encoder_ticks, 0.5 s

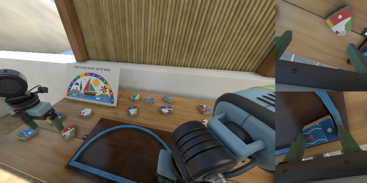R joints 147 28 -109 138 -80 69 120, 315 -94 47, 0 0 -100, -26 -97 0, 62. L joints 147 75 -107 114 98 -94 38, 440 401 91, -1 0 -100, 0 -100 0, 110. Torso joints 326. Base. Camera 229 6 426, 83 6 -55, 7 -100 0
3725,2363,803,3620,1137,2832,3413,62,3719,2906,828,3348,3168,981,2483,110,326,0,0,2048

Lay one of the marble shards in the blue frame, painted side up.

3714,2362,792,3627,1114,2826,3424,38,3719,2906,828,3348,3168,981,2483,110,326,0,0,2048
